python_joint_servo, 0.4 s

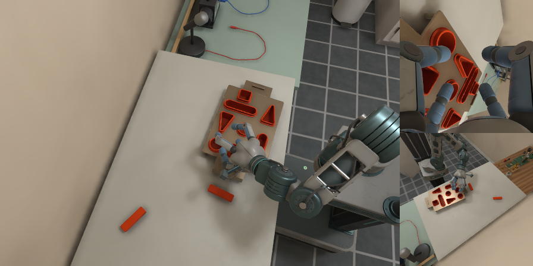R joints -39 -20 9 131 67 29 105, 539 145 115, 61 -55 -57, -17 -79 59, 68, tips 0 -44 157, 43 0 157, 0 43 157, -44 0 158. Torso joints 543. Base. Camera 522 534 961, 13 -41 -91, -95 -32 1
arm.servo_j([-0.681, -0.348, 0.159, 2.294, 1.174, 0.508, 1.826])
arm.gripper.move(0.068)
arm.move_thumb(0.000, -0.044, 0.157)
arm.move_index(0.043, 0.000, 0.157)
arm.move_middle(0.000, 0.043, 0.157)
arm.move_ring(-0.044, 0.000, 0.158)
torso.move(0.543)
base.move(0.000, 0.000, 0.000)

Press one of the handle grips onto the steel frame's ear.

arm.servo_j([-0.639, -0.411, 0.147, 2.277, 1.041, 0.321, 1.697])
arm.move_index(0.044, 0.000, 0.157)
